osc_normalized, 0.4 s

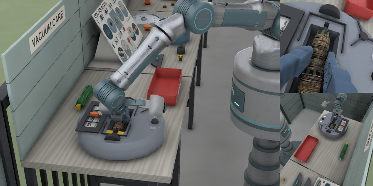R 629 130 916, -26 -60 -75, -93 36 4, 27. Camera 790 1549 1815, -13 -86 -49, -99 16 -2

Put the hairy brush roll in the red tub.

[0.000, 0.007, 0.035, -0.041, -0.095, -0.009, 0.60]
